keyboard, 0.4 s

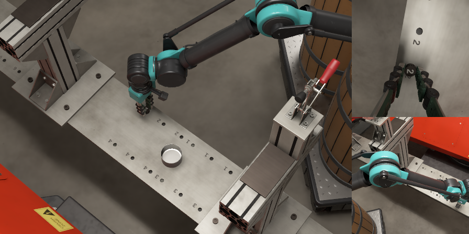R -170 1787 969, 0 100 0, -63 0 -78, 23. Camera 1825, -3 89 46, 100 4 0

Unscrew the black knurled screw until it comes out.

> r1 q48 x23
